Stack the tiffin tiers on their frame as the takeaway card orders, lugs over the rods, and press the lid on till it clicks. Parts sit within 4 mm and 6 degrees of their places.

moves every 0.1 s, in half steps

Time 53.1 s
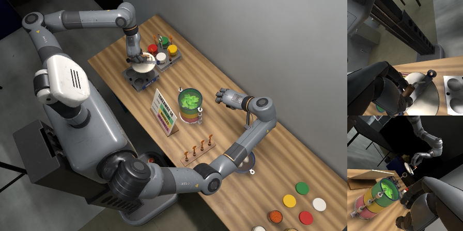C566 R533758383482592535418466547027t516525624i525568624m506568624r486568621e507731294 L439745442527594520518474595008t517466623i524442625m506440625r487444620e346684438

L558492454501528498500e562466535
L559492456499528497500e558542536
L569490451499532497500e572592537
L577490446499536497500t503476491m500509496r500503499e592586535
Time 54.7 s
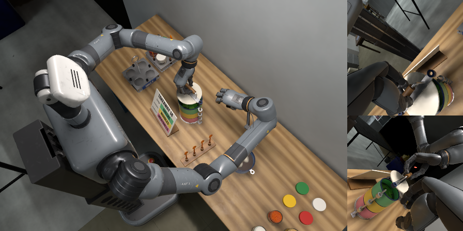C566 R533758383482592535418466547027t516525624i525568624m506568624r486568621e507731294 L493753403534594497576474560008t517466623i524442625m506440625r487445620e415711443

L498508499500498500500
L501502498
L501498498500500500500
L500498500
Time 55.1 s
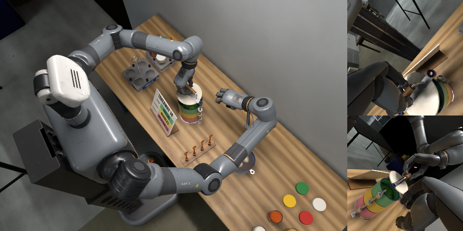C566 R533758383482592535418466546027t516525624i525568624m506568624r486568621e507731294 L493753403534594497576474560008t517466623i524442625m506440625r487445620e415711443

L497504501499502497500
L497514503496504494500
L497518501494506492500
L497516501495508490500
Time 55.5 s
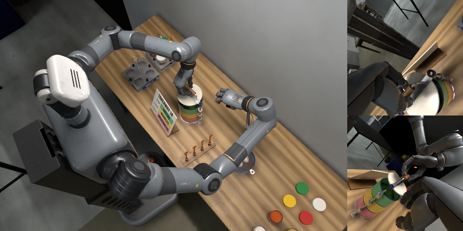C566 R533758383482592535418466546027t516525624i525568624m506568624r486568621e507731294 L493756403538592493576473558008t517466623i524442625m506440625r487445620e413713443

L498514499496506492500
L498516499497504495500
L500516500
L500514500498502499500
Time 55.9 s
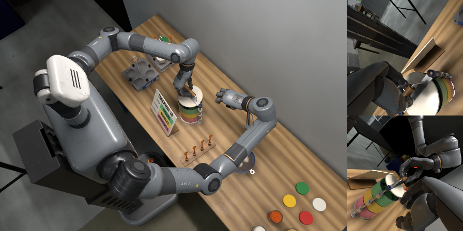C566 R533758383482592535418466546027t516525624i525568624m506568624r486568621e507731294 L493760403541591490577471557008t517466623i524442625m506440625r487445620e411714443

L500510500
L498510499
L498510499
L500510500
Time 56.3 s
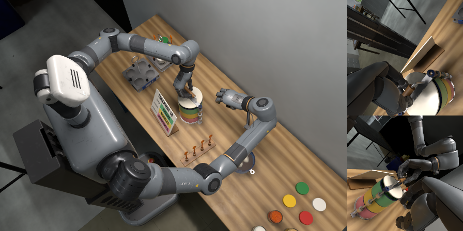C566 R533758383482592535418466547027t516525624i525568624m506568624r486568621e507731294 L493762403541591490578472556008t517466623i524442625m506440625r487445620e411715443

L500510500
L500510500
L500510500
L498510499t504476490i499518492r500501500
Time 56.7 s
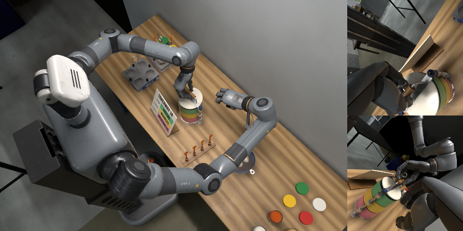C566 R533758383482592535418466547027t516525624i525568624m506568624r486568621e507731294 L493765403541591490578471556008t517466623i524442625m506440625r487445620e411716442

L498508499
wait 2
Lt503477491i499517493
L500500500t501489496i499508497m500504498
Lt500501500i500499500m500499500r500499500
hold
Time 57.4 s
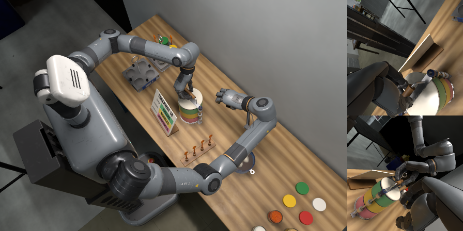C566 R533758383482592535418466547027t516525624i525568624m506568624r486568621e507731294 L493766403541591490578472556011t518468623i525441625m506439625r487444621e410717442

Lt500501500i500499500m500498500r500498500
Lt500502500i500499500m500498500r500497500
Lt500503500i500497500m500497500r500496500
Lt500504500i501494499m500496500r499492500
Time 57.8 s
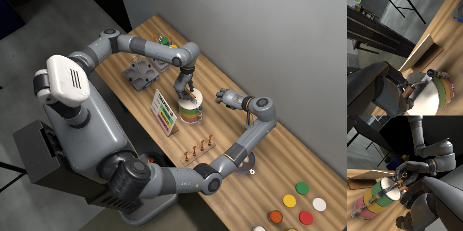C566 R533758383482592535418466547027t516525624i525568624m506568624r486568621e507731294 L493766403541591490577471556017t517470623i525438625m506436625r486440621e410717442

Lm500498500
Li500497500
hold
Lt499500500i500501500
L502502501m500501500
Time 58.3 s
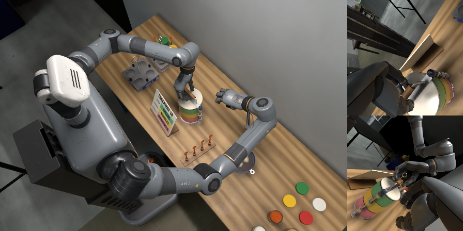C566 R533758383482592535418466547027t516525624i525568624m506568624r486568621e507731294 L493766403541591490577471556021t517472623i525434625m506435625r486435621e410717442

L501494498t500496500i500505500m500505500r500504500
L496476494m500505500
L501466490t500496500i500504500m500506500r500504500
L515468488t500497501i500500499m500506500r500504500
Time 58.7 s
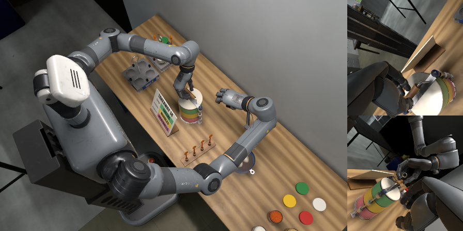C566 R533758383482592535418466546027t516525624i525568624m506568624r486568621e507731294 L493761402541591490577471556012t517468623i525438625m506441625r486439621e411716443

L518478491t500497501i500499500m500506500r500504500
Lt500496500m500506499r500504500
Lt500494500m500505500r500504500
Lt500494500r500504500
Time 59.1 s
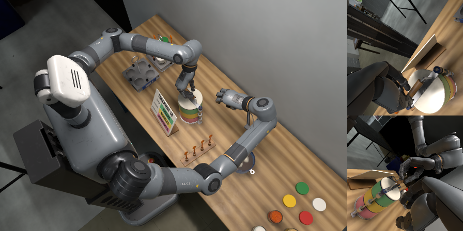C566 R533759383482592535418466547027t516525624i525568624m506568624r486568621e507731294 L496759401541591490577472556006t517464624i525437625m506447625r487443621e414715442

Lt500495500m500502500r500504500
L499504497t500498499i500502499r500504500
L499508497t501491497i499507499m500503499
L499512497t502483493i499512497m500505497r500502500
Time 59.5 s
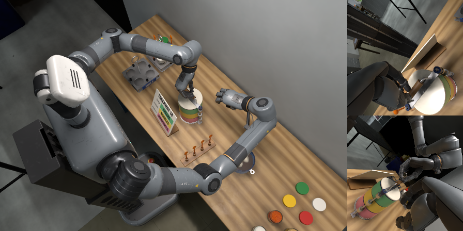C566 R533758383482592535418466547027t516525624i525568624m506568624r486568621e507731294 L495760401541591490578472556000t518457623i525440624m506449625r487448621e413715442

L496514499t503475488i499515495m500508496
L496516499t502484493i499510496m500507497r500502500
L497516501t500494498i500505498m500504499
L499520502t500501500i500501499m500501499
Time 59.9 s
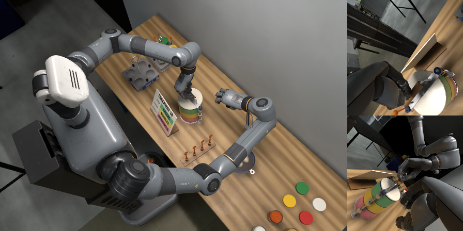C566 R532758382482592536418466546027t516525624i525568624m506568624r486568621e507731294 L494761400542590490577471556000t517452621i524442624m506451624r487450621e413716442

L500524500t500502501m500501500
L500528500m500501499
L500528500i500501500
L500530500
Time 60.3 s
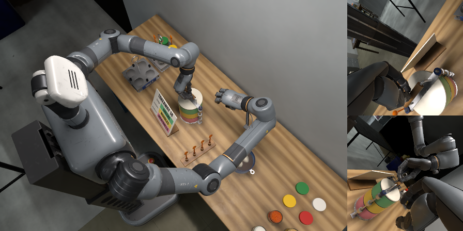C566 R532758382482592536418466546027t516525624i525568624m506568624r486568621e507731294 L494762400543590490577470556000t516455622i525442624m506451624r487450621e412716442

hold
L502532501
hold
hold
L502512501
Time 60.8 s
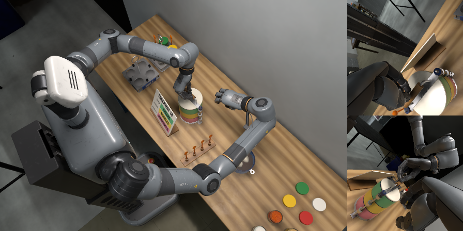C566 R532758382482592536418466546027t516525624i525568624m506568624r486568621e507731294 L493762400543590490577469556000t516455622i524442624m506451624r487450621e411716442

L503490499t501499500
L499454497t501506501i500495501m500493501r499493501
L488418492t499520502i501487501m500479503r499483501
L463416479t499530502i502482501m500471503r498474501
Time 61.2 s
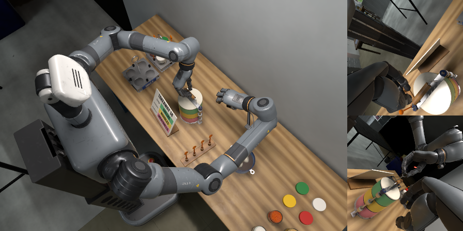C566 R533759383482592535418466547027t516525624i525568624m506568624r486568621e507731294 L492751399541591490577471556013t517466624i525434625m506438626r486439622e412713443

L442432466i501484501m500480500r498481500
R497500501 L437456462i501491500m500489498r499490499
L442474464r499495499
L455490470
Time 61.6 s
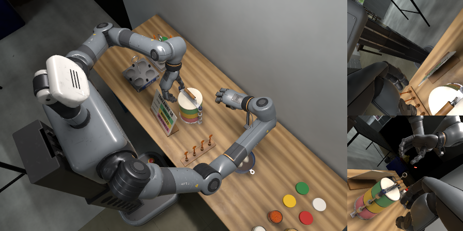C566 R533758383482592536418466546027t516525624i525568624m506568624r486568621e507731294 L481742392541590490577471556046t517484624i526422625m506422625r485424621e406711446

L471498480r500497500
R501500498 L485502489
hold
R501500498
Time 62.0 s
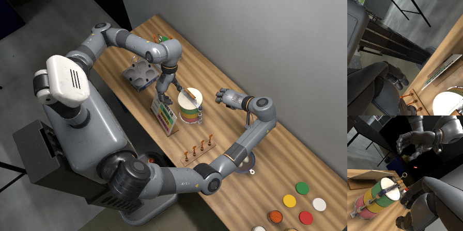C566 R533758383482592536418466546027t516525624i525568624m506568624r486568621e507731294 L477742389541591490577471556047t517485624i526422625m506422625r485422621e404711446

hold
hold
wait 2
L502500501
hold
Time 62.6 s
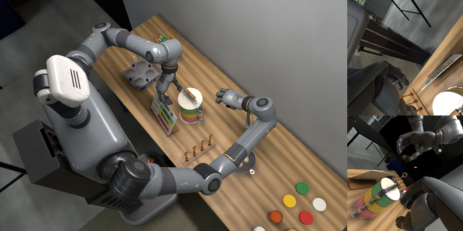C566 R533758383482592535418466546027t516525624i525568624m506568624r486568621e507731294 L477742389541591490577471556047t517485624i526422625m506422625r485421621e404711446

L500502500
hold
hold
hold
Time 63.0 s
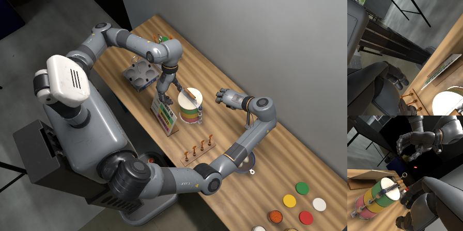C566 R533758383482592535418466547027t516525624i525568624m506568624r486568621e507731294 L477742389541591490577471556047t517485624i526422625m506422625r485421621e404711446

hold
hold
hold
hold
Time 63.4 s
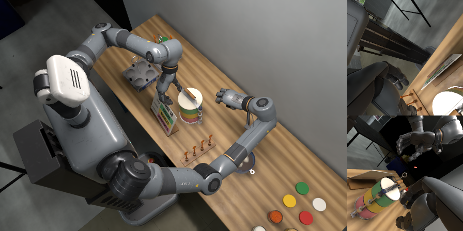C566 R533758383482592535418466547027t516525624i525568624m506568624r486568621e507731294 L477742389541591490577471556047t517485624i526422625m506422625r485421621e404711446

hold
hold
hold
hold
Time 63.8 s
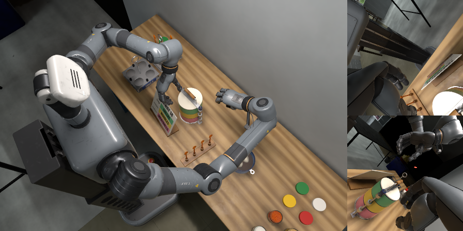C566 R533758383482592535418466547027t516525624i525568624m506568624r486568621e507731294 L477742389541591490577471556047t517485624i526422625m506422625r485421621e404711446

done
